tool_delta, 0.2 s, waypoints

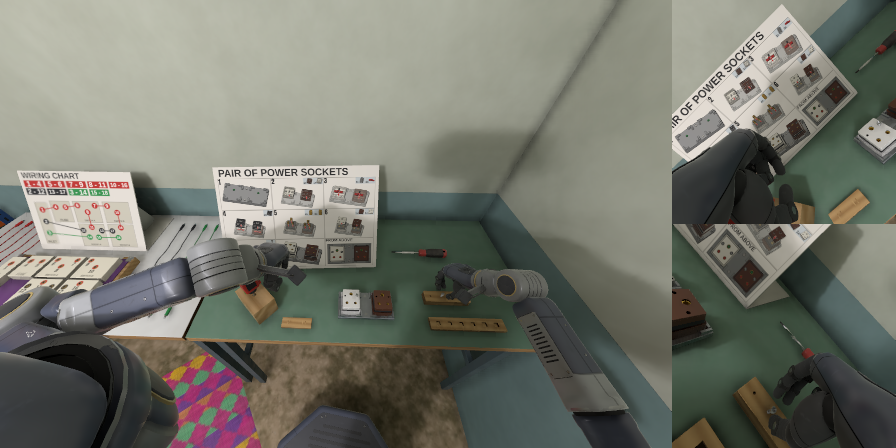R 335 630 347, 0 100 0, -31 0 95, 18, tips 15 30 124, 24 63 126, 6 63 125, -10 40 66, -21 39 60. L -133 470 292, 0 100 0, -17 0 -99, 4, tips 17 -33 107, 18 -61 108, 6 -43 74, -10 -40 66, -21 -39 60. Base. Camera 693, 0 70 71, 100 0 0

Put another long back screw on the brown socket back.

R499499515499500499500t500500500i500500500m500501500r500500499l500500500 L500500500500500500501t500500500i500500500m500499500r500500500l500500499
